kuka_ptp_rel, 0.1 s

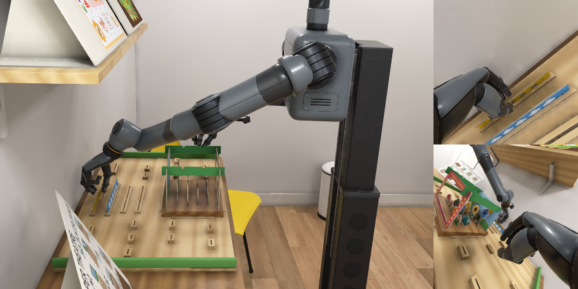R joints -35 37 8 128 94 -43 -63, 399 -254 122, 38 37 -85, 61 59 53, 16, tips 17 29 124, 25 62 125, 6 62 125, -12 33 67. L joints 61 18 -82 51 38 -47 70, 715 34 49, -4 0 -100, -100 -2 4, 15, tips 17 -30 124, 25 -62 125, 6 -61 125, -12 -33 68. Torso joints 810. Base. Camera 301 1515 704, 2 -95 -31, -100 -3 3

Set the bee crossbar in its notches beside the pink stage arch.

R: GRIP(16.7)
L: PTP_REL {A1 -0.12, A2 -0.87, A3 -0.15, A4 -1.52, A5 0.12, A6 0.69, A7 -0.28}
L: GRIP(15.5)
